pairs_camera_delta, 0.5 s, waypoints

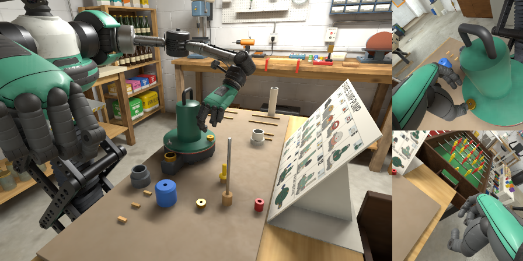R -143 33 240, 3 90 44, 94 13 -32, 14, tips 18 26 107, 17 68 108, 7 43 74, -10 41 66, -22 39 60. L 42 -17 720, -13 87 47, 70 -26 67, 38, tips 15 -20 124, 24 -73 125, 6 -73 125, -10 -41 66, -21 -39 59. Base. Camera 1254, -3 -90 -43

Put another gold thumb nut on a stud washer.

R: position x=+0 y=+0 z=+0 grip=+1 thumb thumb_x=+0 thumb_y=+0 thumb_z=+0 index index_x=+0 index_y=+0 index_z=+0 middle middle_x=+0 middle_y=+0 middle_z=-1 ring ring_x=+0 ring_y=+0 ring_z=+0 little little_x=+0 little_y=+0 little_z=+0 | L: position x=-29 y=+19 z=-62 rotation rx=-0.7 ry=-33.6 rz=-19.9 thumb thumb_x=+0 thumb_y=+0 thumb_z=+0 index index_x=+0 index_y=+0 index_z=+0 middle middle_x=+0 middle_y=+0 middle_z=+0 ring ring_x=+0 ring_y=+0 ring_z=+0 little little_x=+1 little_y=+0 little_z=-1 | base forward=+0 left=+0 turn_left=+0.0
